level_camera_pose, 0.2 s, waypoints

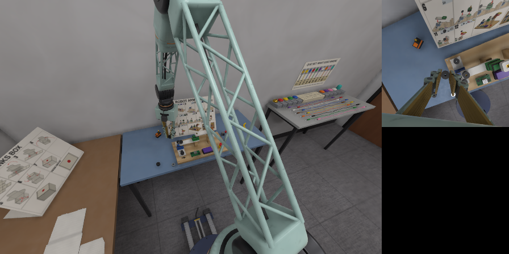R -149 682 688, -2 100 1, 98 2 -21, 26. Base. Camera 826, 0 66 75, 100 0 0
R463671422498600501598502479026 B500500500

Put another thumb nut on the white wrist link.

R477666423500600500599500485000
